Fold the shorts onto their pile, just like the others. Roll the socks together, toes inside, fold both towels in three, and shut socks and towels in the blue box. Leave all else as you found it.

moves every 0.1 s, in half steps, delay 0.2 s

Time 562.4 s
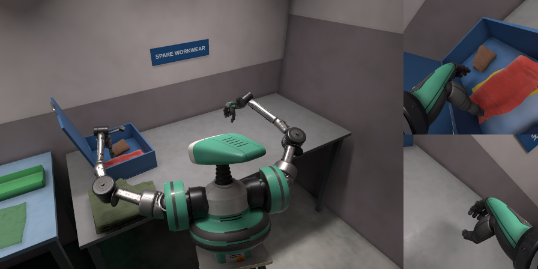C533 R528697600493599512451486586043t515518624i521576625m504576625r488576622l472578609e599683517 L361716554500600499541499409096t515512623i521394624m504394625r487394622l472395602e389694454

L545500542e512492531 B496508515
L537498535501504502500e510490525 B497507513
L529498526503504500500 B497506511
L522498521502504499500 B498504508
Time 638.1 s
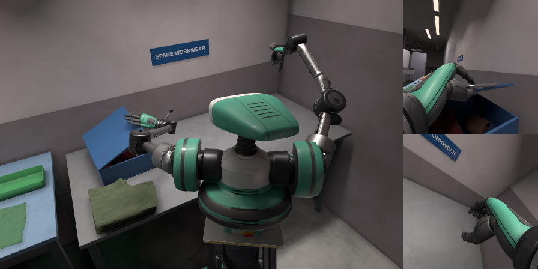C533 R592614586499597526481475595052t515513624i521580625m504581625r487581622l473583609e619620484 L398684584424536555560571537029t518456621i521444626m504380623r486382618l469390598e424660491

hold
hold
L500496497
L502494496
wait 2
L502498499
L504502502500500500500
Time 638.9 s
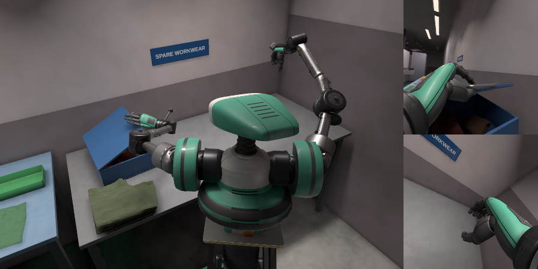C533 R592614586499597526481475595052t515513624i521580625m504581625r487581622l473583609e619620484 L398684584424536555560571537029t518456621i521444626m504380623r486382618l469390598e424660491

L506510505498500501500
L509518506497498502500
L510524507
L512526506498498504500
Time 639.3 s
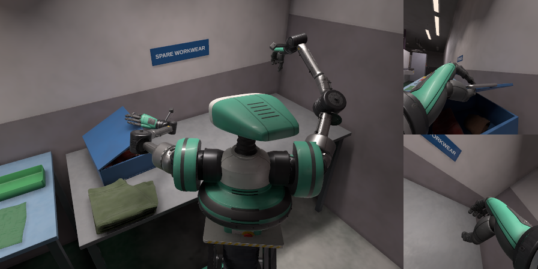C533 R592614586499597526481475595052t515513624i521580625m504581625r487581622l473583609e619620484 L400687585423535554559572537029t517456621i521444626m504380623r486382618l469390598e426661492

L508518504
L503506500498500501500
hold
hold
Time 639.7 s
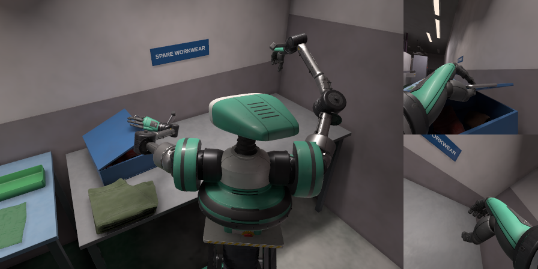C533 R592614587499597526481475595052t515513624i521580625m504581625r487581622l473583609e619620484 L401690586422535553558573537029t517456621i521444626m504380623r486382618l469390598e429664494

L502498499
hold
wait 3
L503506500
L506514501498500501500
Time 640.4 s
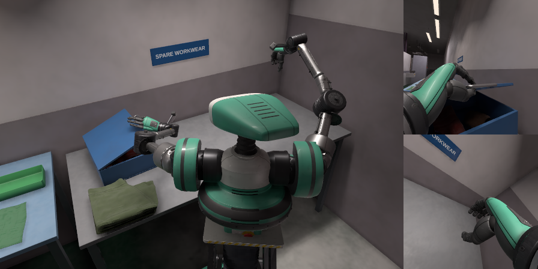C533 R592614586499597526481475595052t515513624i521580625m504581625r487581622l473583609e619620484 L401690586423535553558573536029t517456621i521444626m504380623r486382618l469390598e429664494

L507520503497500502500
L507518503
L507518503497498502500
L507518503
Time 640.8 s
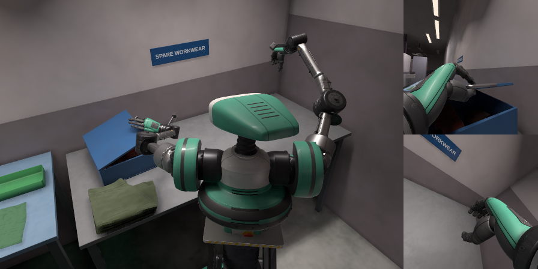C533 R592614586499597526481475595052t515513624i521580625m504581625r487581622l473583609e619620484 L402694587422535552557574535029t517456621i521444626m504380623r486382618l469390598e431666495

L506518501498498504500
L506518501
L506518501497500502500
L507518503
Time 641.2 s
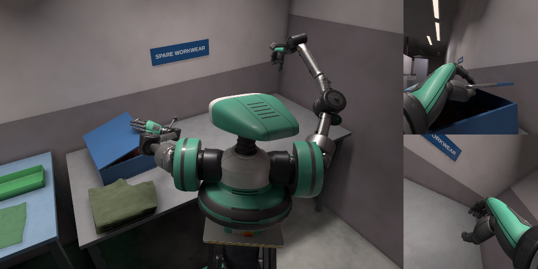C533 R592614586499597526481475595052t515513624i521580625m504581625r487581622l473583609e619620484 L403699587421534551555576535029t517456621i521444626m504380623r486382618l469390598e434668497

L506518501497500502500
L506518501
L504518502498498501500
L504520502498498501500
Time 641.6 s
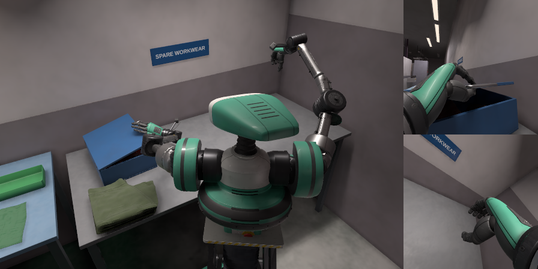C533 R592614586499597526481475595052t515513624i521580625m504581625r487581622l473583609e619620484 L404703588420533550553578533029t517456621i521444626m504380623r486382618l469390598e436671498

L504520502497498502500
L506518501498500504500
L504518499497500502500
L503520500
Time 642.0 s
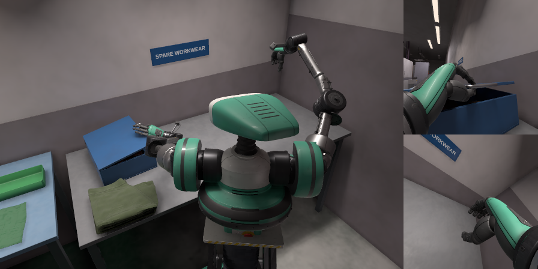C533 R592614586499597526481475595052t515513624i521580625m504581625r487581622l473583609e619620484 L404707588419533549552579533029t517456621i521444626m504380623r486382618l469390598e440674500

L503518500498498501500
L504516499498498504500
L503510500
Lt502494498
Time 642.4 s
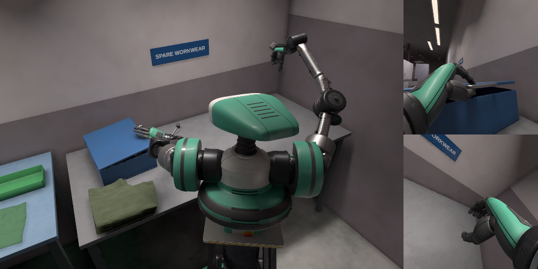C533 R592614586499597526481475595052t515513624i521580625m504581625r487581622l473583609e619620484 L405711588418532548550580532029t517456621i521444626m504380623r486382618l469390598e443677500

L502498499
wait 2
L500498500
L501502502
L503504500499502498500
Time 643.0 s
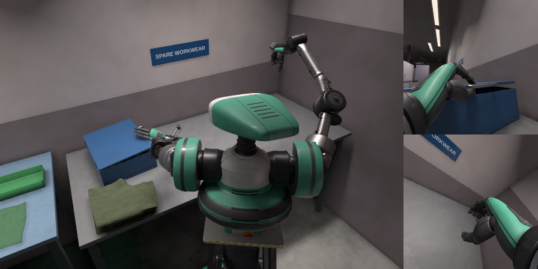C533 R592614586499597526481475595052t515513624i521580625m504581625r487581622l473583609e619620484 L405712589418532547550581532028t517455621i521444626m504380623r486382618l469390598e444678501

L503506500
L500506500500500500500
L502506499
L502504499
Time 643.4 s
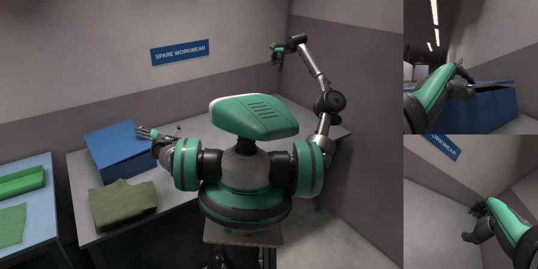C533 R592614586499597526481475595052t515513624i521580625m504581625r487581622l473583609e619620484 L405713589418532548550581531028t517455621i521444626m504380623r486382618l469390598e445678501

L503504500498500501500
L503506500
L502506499
L502506499
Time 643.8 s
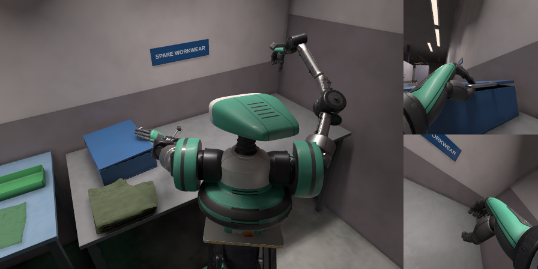C533 R592614586499597526481475595052t515513624i521580625m504581625r487581622l473583609e619620484 L405715589418532547549581531028t517455621i521444626m504380623r486382618l469390598e447680501

L502506499
L502506499498500501500
L502506499
L502506499
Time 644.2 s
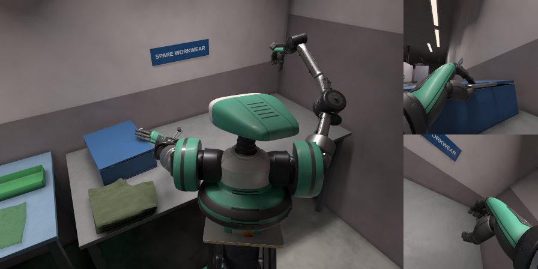C533 R592614586499597526481475595052t515513624i521580625m504581625r487581622l473583609e619620484 L405716589418532547549582530028t517455621i521444626m504380623r486382618l469390598e448681501

L500504500501500502500
L500504500
L502506499
L502506499498500501500l501501501
